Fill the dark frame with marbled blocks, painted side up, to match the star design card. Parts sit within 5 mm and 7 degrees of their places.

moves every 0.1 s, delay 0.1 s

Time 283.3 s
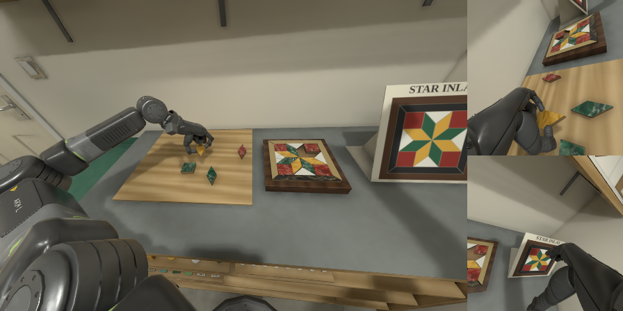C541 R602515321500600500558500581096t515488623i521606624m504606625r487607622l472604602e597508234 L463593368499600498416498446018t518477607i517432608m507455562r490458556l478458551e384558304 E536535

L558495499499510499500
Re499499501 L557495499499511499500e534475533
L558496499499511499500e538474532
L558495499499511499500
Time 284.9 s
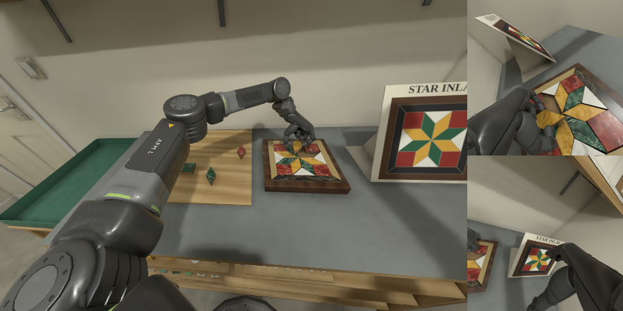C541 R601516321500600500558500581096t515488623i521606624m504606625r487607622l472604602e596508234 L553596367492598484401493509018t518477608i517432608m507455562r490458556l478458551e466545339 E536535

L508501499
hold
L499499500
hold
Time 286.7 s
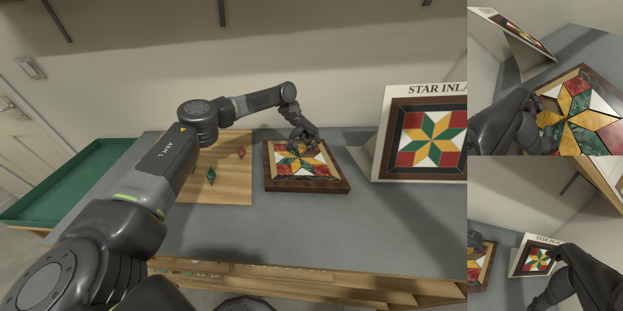C541 R601515321500600500558500581096t515488623i521606624m504606625r487607622l472604602e597508234 L557600368491598482401492507018t517477607i517432608m507455562r490457556l478458550e473548337 E536535

L503500503501502499500
L501500501502501499500
L500501500503500499500e498497500
L499501499503500498500
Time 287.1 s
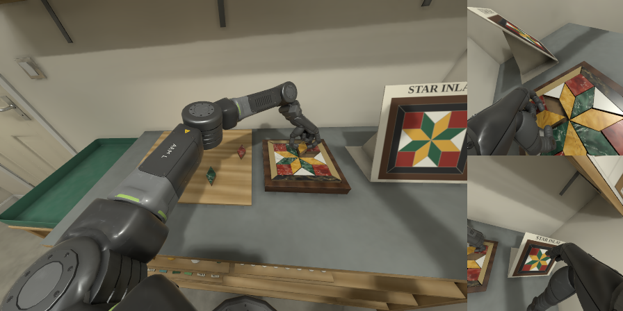C541 R601515321500600500558500581096t515488623i521606624m504606625r487607622l472604602e597508234 L558601369492598484401493508018t517477607i518432608m507455562r490457556l478458550e476549337 E536535

L499502499503500498500
L498502499504500498500
L498502499506500497500
L498501499506500497500
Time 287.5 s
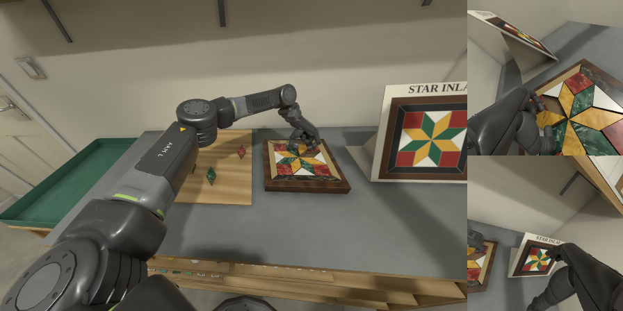C541 R601515321500600500558500581096t515488623i521606624m504606625r487607622l472604602e597508234 L558602369494599489400495508018t517477607i518432608m507455562r490457556l478458550e472548338 E536535

L499501498506499497500
L499501498505499497500
L499501498504500497500t500492497i501509496
Lt500497499i500503499
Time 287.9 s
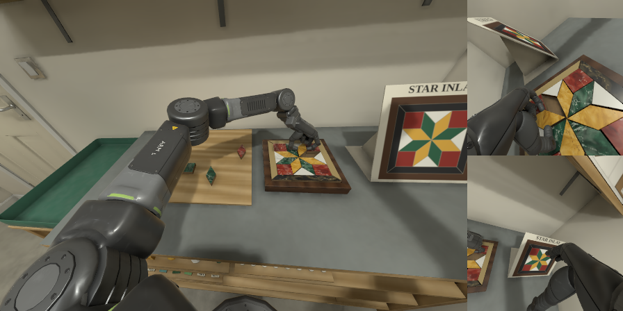C541 R601515321500600500558500581096t515488623i521606624m504606625r487607622l472604602e597508234 L558603369499600496400499508018t517477607i518432608m507455562r490457556l478458550e467547339 E536535

Lt500501500i500499500
Lt500502500
Lt500503500i500498500
Lt500503500i500497500
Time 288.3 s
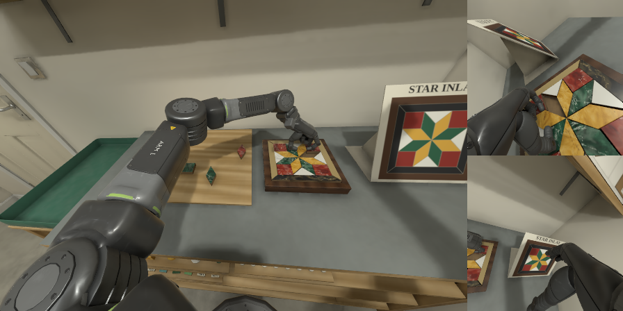C541 R601515321500600500558500581096t515488623i521606624m504606625r487607622l472604602e597508234 L558603369500600497400500508020t517478607i517431608m507455562r490457556l478458550e466547339 E536535

Lt500503500i500496500
hold
Li500498500
hold
hold
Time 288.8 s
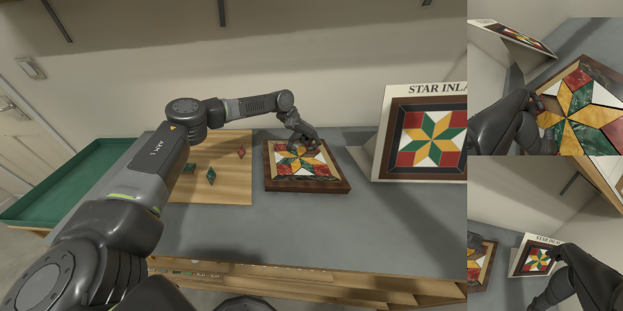C541 R601515321500600500558500581096t515488623i521606624m504606625r487607622l472604602e597508234 L558603369500600497400500508025t517481607i517427608m507455562r490457556l478458550e466547339 E536535

L497494499i499499501
L492488498t498503500i499494500m500501503r500501502l500501501
L480484495501501500500t499502499i499496499m500501506r500501504l501502505
L467486493501502500500t500500499m500500507l500501504e466489502
L454489490501503500500i500501500m500500506r500501506l501502504e454490501
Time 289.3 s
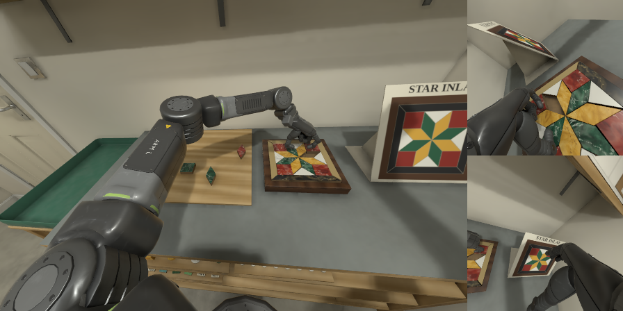C541 R601515320500600500558500581096t515488623i521606624m504606625r487607622l472604602e596508234 L554600368500600498400500508029t516483607i516423608m507456565r490458558l478459552e461545339 E536535

L447492489500503500500i500501500m500500505l501501504e447494498
L444494487500503500500m500501504r500501504l501501504e444500495
L444497487500504500500r500500502e447501492
L444497487500504500500r500500502
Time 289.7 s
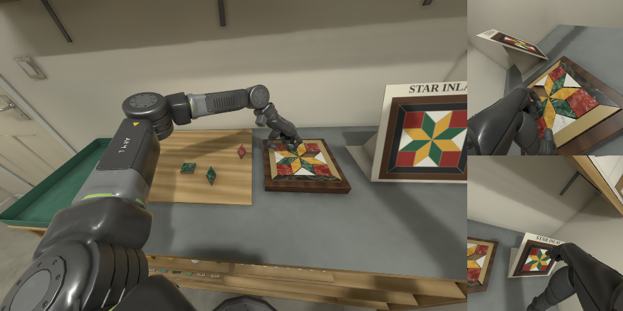C541 R601515320500600500558500581096t515488623i521606624m504606625r487607622l472604602e597508234 L534596364500600499401500512027t516482606i516424608m507456573r490459564l479461558e440542339 E536535

L445498486500505500500l500500501
L445498486500505500500
L445500486500505501500
L444502486500504501500
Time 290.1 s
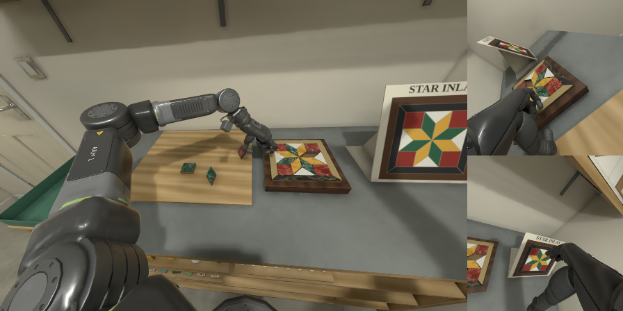C541 R601515321500600500558500581096t515488623i521606624m504606625r487607622l472604602e597508234 L512596359501600500402501518027t516482606i516424608m507457574r490459566l479461559e419544333 E536535

L445503487500504501500
L445505487500505500500
L447508487499505501500
L452509489499503501500
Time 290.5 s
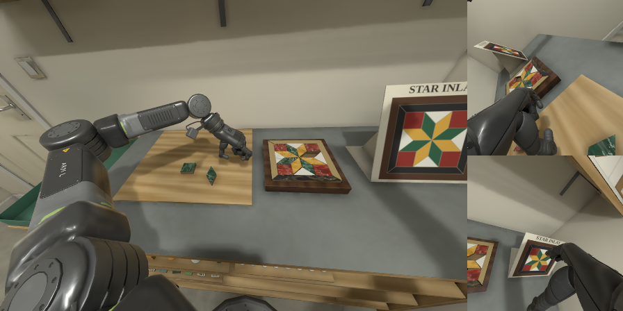C541 R601515321500600500558500581096t515488623i521606624m504606625r487607622l472604602e597508234 L490598354501600501403501524027t516482606i516424608m507457574r490459566l479461560e401550323 E536535

L461508491500502501500
L471507494500502500500
L481505495
L491502497
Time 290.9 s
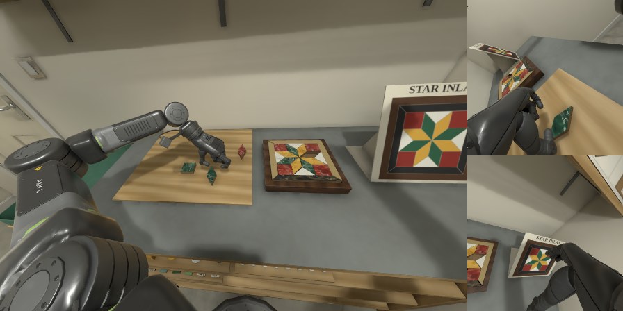C541 R601515321500600500558500581096t515488623i521606624m504606625r487607622l472604602e597508234 L473601351501600501404500528027t516482606i516424608m507457574r490459566l479461560e391554313 E536535

hold
L500499499
hold
hold
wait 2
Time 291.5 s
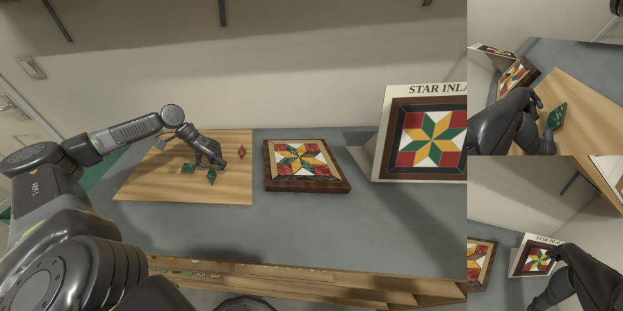C541 R601515321500600500558500581096t515488623i521606624m504606625r487607622l472604602e597508234 L471602350500600500404500528027t516482606i516424608m507457574r490459566l479461560e390554311 E536535

hold
hold
L501499499
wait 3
L499501495
L498505492500499500500
L498510492
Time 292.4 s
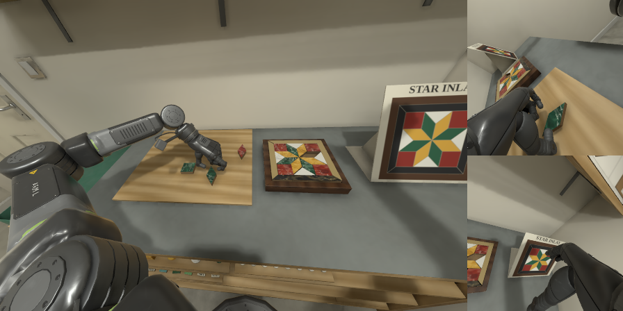C541 R601515321500600500558500581096t515488623i521606624m504606625r487607622l472604602e597508234 L471603349500600500404500528027t516482606i516424608m507457574r490459566l479461560e389554311 E536535

L499513494
L499513495
L500510497
hold
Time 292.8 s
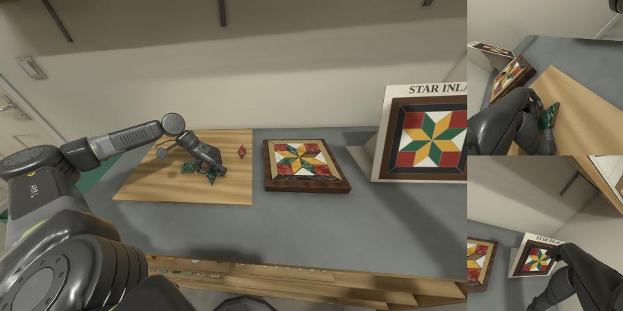C541 R601515321500600500558500581096t515488623i521606624m504606625r487607622l472604602e597508234 L470608348500600500404500527027t516482606i516424608m507457574r490459566l479461560e388555309 E536535

hold
hold
L500499499t500495500i500505500
hold
Li501505500
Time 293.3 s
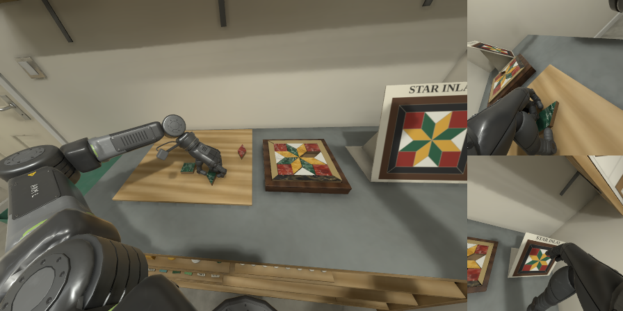C541 R601515321500600500558500581096t515488623i521606624m504606625r487607622l472604602e597508234 L470609348500600500404500527023t516480606i516427608m507457574r490459566l479461560e388555310 E536535

Lt501498500i501505500
Li501505500
Lt500502500i500501500
Lt500497499i501504498m500500498r500500498l500499498
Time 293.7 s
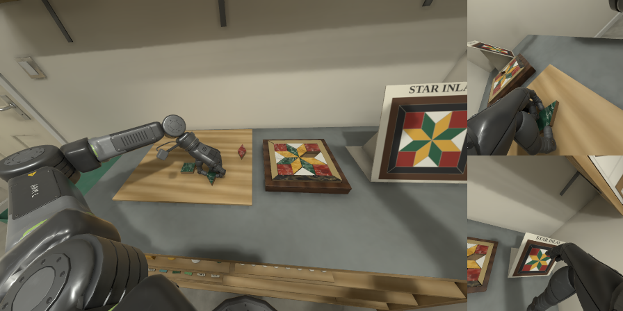C541 R601515321500600500558500581096t515488623i521606624m504606625r487607622l472604602e597508234 L470609348500600500404500527019t517478607i517431608m507457574r490459566l479461560e388555309 E536535

Lt500492497i501508496m500500497r500500497l501500497
L500495499t500490497i501509496m500500497r500500497l501499497
L500488499t501489497i502511496m500500497r500500497l501499497
L504481500500497500500m500500497r500500497
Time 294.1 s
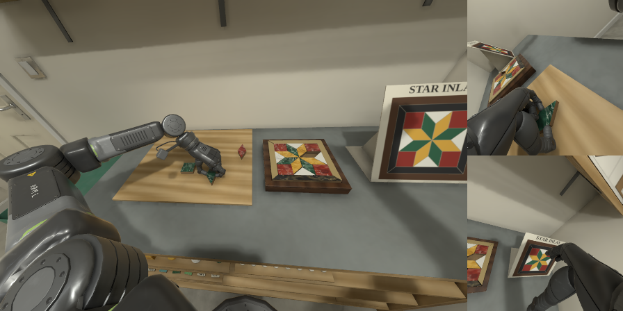C541 R601515321500600500558500581096t515488623i521606624m504606625r487607622l472604602e597508234 L470609348500600500404500527018t517477606i517432607m507457571r490459563l479460556e388555309 E536535

L510478501500493500500m500500497r500500497l500500498
L518480503500488500500m500500497r500500497l500500498
L526484505501483500500
L533487506501481501500i501512495m500500497r500499497l500499498
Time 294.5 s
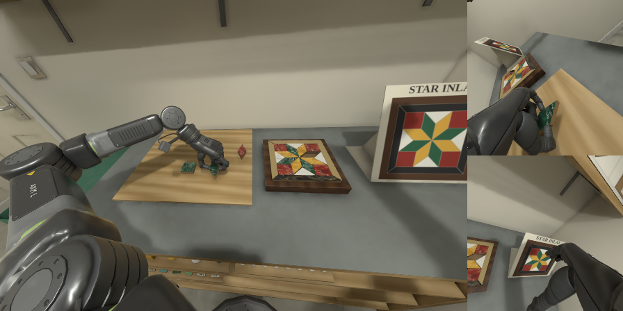C541 R601515321500600500558500581096t515488623i521606624m504606625r487607622l472604602e597508234 L475601349500600500401500516017t517477607i518432608m507457567r490459559l479460554e389554310 E536535

L537489508501480500500
L540490508501480500500e521488521
L542492508501480500500m500499498r500499499l500499499e524486523
L544492507501481500500e529483525
